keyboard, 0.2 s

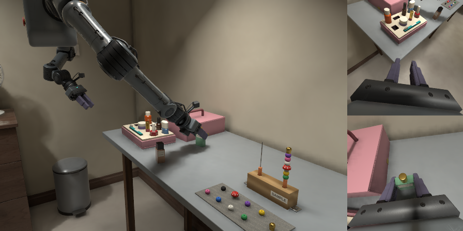R 119 398 1158, 59 64 50, 65 0 -76, 44. L -439 305 1359, 69 68 -26, -35 0 -94, 29. Base. Camera 453, 0 26 97, 100 1 0

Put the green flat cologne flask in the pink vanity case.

R> x10
